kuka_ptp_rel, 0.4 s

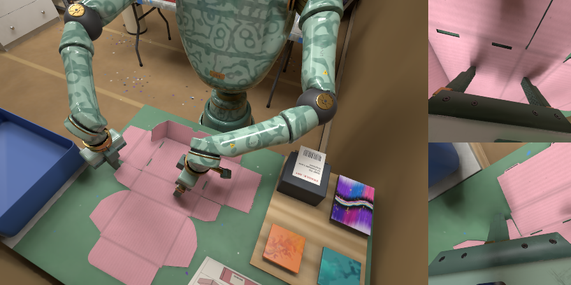R joints 85 18 -106 57 114 -81 -13, 578 -162 843, 0 -1 -100, -97 23 0, 0. L joints 66 23 -77 74 100 -80 -21, 524 63 837, 0 -35 -94, 100 1 0, 100. Torso joints 346. Base. Camera 779 269 1474, -53 -23 -81, -42 91 1

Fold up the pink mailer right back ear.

R: PTP_REL {A1 -1.45, A2 0.77, A3 0.37, A4 -0.85, A5 -1.13, A6 1.13, A7 -1.75}
R: GRIP(0.4)
L: PTP_REL {A1 0.02, A2 -0.01, A3 -0.03, A4 0.06, A5 -0.04, A6 -0.01, A7 0.10}
L: GRIP(100.0)
